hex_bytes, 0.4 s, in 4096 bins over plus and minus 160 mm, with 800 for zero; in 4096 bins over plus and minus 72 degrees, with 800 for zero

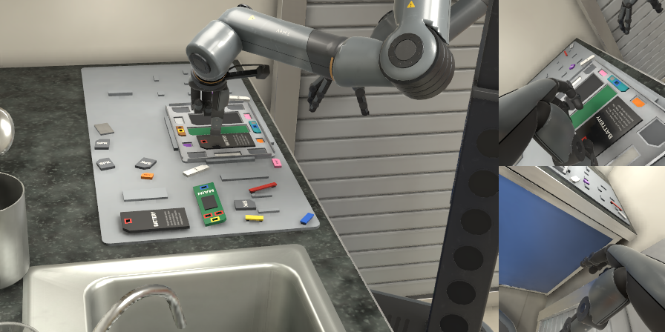R 243 779 1733, 0 100 0, -99 0 16, 96, tips 17 -13 122, 29 106 123, 6 107 125, -18 107 121. L -34 686 1416, 0 100 1, 13 1 -99, 31, tips 17 -14 109, 27 -79 110, 6 -44 74, -13 -41 66. Camera 1546, 2 48 88, 100 -5 0

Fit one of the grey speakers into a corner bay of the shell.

8008008008008008000008008008008008008008008008008008008003F1A967EA7F0800954AC180080080080080080080080080080280380E
